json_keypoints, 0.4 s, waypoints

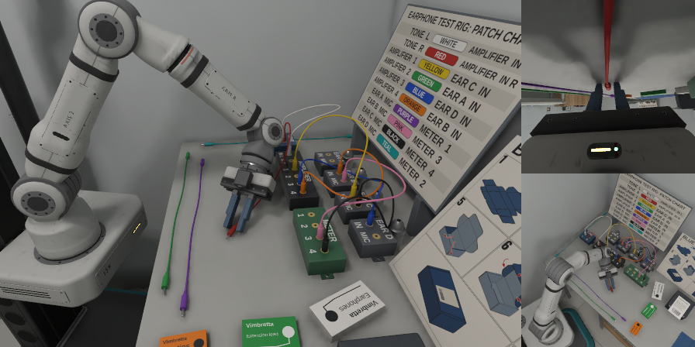R 497 -10 815, -21 -74 -64, 96 -27 0, 20. Camera 640 -533 1281, -14 84 -53, 99 15 -1
{"arm": {"points": [521.3, 78.7, 891.7, 477.0, -5.1, 815.4, 516.0, -15.9, 815.3]}}

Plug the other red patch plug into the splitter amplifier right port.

{"arm": {"points": [520.8, 77.6, 888.6, 486.1, -8.8, 812.2, 505.5, -14.1, 812.1]}}
